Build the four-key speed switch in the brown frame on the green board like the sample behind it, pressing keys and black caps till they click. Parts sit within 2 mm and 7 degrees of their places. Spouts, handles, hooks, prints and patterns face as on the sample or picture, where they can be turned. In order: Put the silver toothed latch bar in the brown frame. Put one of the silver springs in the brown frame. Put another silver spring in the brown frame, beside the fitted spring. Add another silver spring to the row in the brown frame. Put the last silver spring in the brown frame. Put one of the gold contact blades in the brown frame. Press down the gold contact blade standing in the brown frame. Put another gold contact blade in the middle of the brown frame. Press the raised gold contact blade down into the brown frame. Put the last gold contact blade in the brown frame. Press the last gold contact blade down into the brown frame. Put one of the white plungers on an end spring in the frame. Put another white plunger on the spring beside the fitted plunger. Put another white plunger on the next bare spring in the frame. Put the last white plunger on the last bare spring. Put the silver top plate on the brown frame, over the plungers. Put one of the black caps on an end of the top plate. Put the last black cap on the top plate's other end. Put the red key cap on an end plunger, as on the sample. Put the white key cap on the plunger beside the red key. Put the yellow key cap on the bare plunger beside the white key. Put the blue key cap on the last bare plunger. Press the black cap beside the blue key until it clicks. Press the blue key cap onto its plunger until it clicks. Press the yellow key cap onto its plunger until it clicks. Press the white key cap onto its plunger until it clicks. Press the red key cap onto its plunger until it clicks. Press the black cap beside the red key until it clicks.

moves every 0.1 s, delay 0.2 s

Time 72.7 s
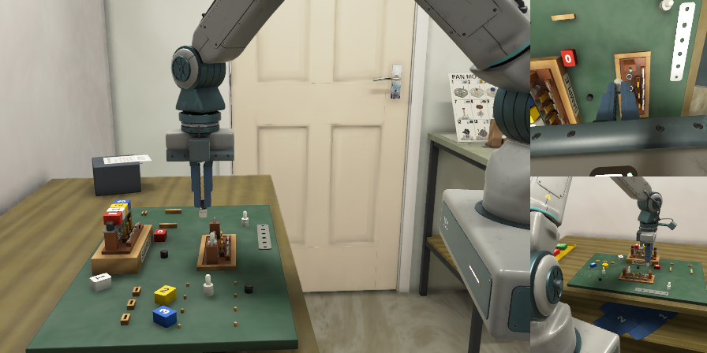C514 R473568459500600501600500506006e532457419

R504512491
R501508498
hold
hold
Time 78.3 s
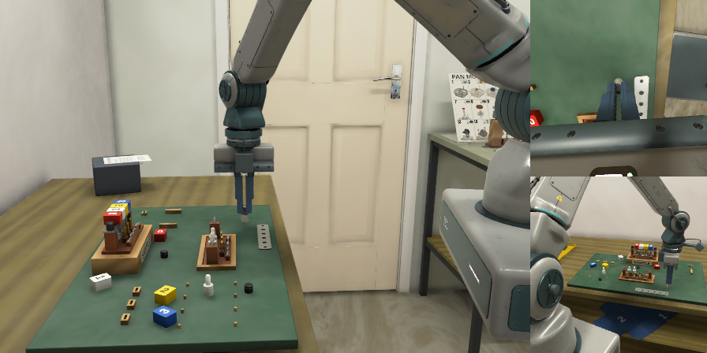C514 R489578485500600500600500506006e528459436

R485478460
R484484456
R483491455
R485502462
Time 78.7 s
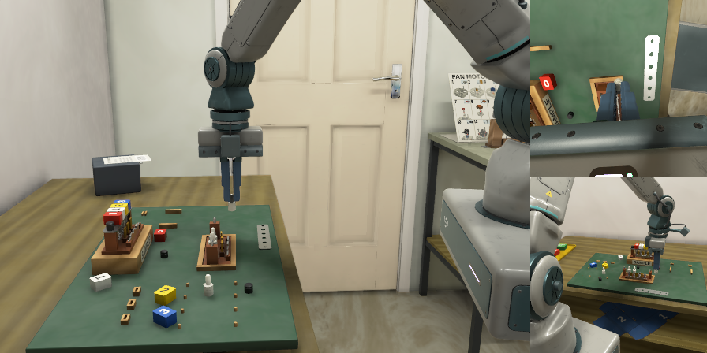C514 R483568470500600500600500506006e533454427

R489513471
R494516484
R498514494
R500508500
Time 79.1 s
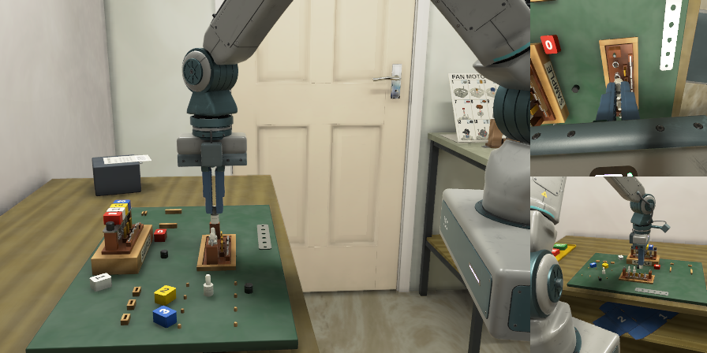C514 R477570455501600500600499506006e534455418

hold
hold
hold
R500501500
R500503500e498503498
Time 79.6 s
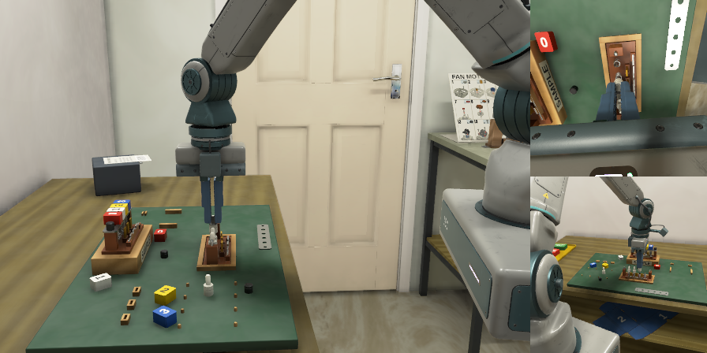C514 R477573454500600500600500506006e532456417

R500505500e497504498
R500506500e497503500
R500506501e497503501
R500505500e497503501
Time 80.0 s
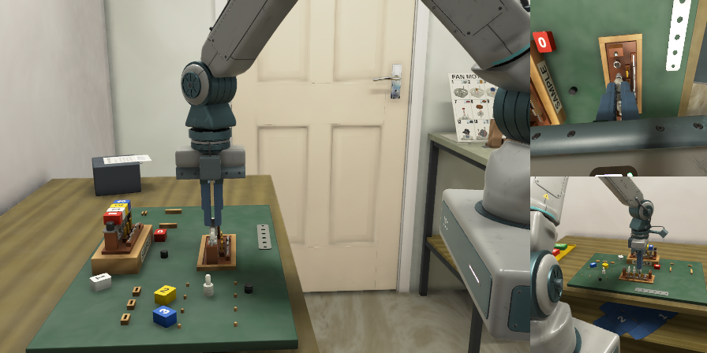C514 R477575454500600500600500506006e531457417

R500503500e498501500
Re499500500
hold
hold
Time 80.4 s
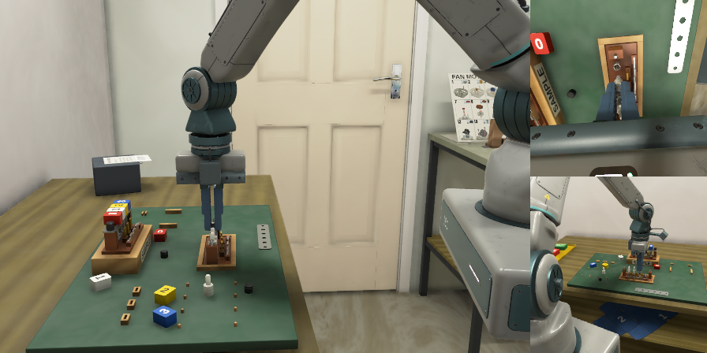C514 R477577454500600500600500506006e530458417

R500500500499501500510
R500500500499501500508
R500500500500500500500
hold
R501497500
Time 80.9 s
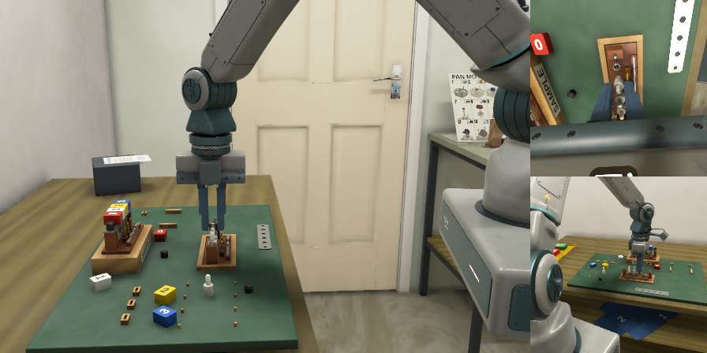C514 R477577454500600499600500506014e530458418

R501491500
R501485492
R501482479
R501484466
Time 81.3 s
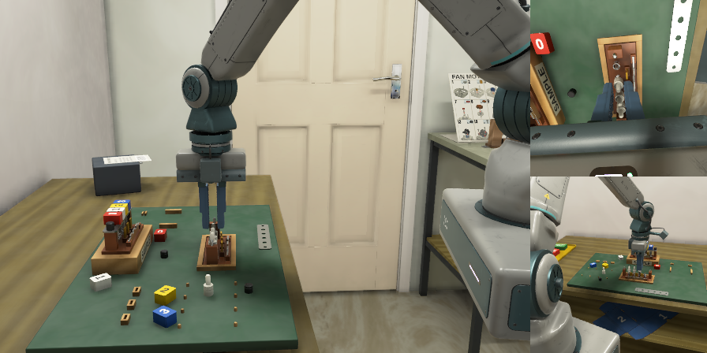C514 R477575454500600499600500506014e531457417

R502490456
R503496450
R503501449
R503506452501500500506
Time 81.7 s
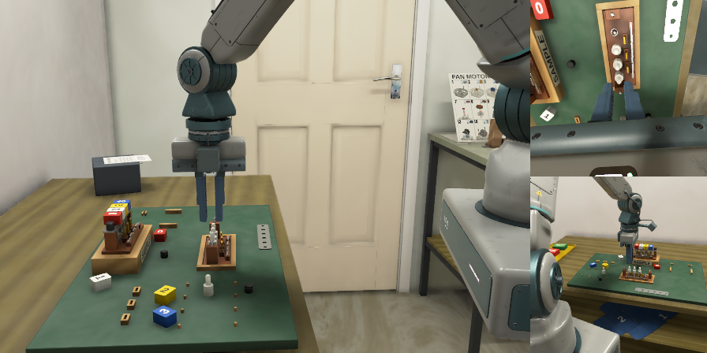C514 R478569441500600499600500506014e537453410

R502511456e506507473
R502513466
R501512481
R501508493
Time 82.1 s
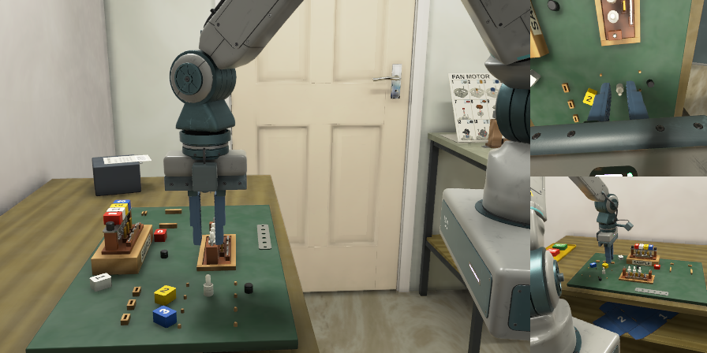C514 R479571420500600501600500506020e541454399

R500504498
R500501499
hold
hold
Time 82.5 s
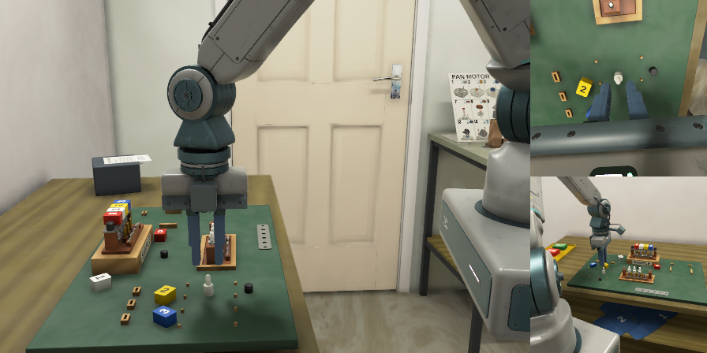C514 R479575415500600501600500506020e541456396

R499506500
R499513500
R500517500
R501516500
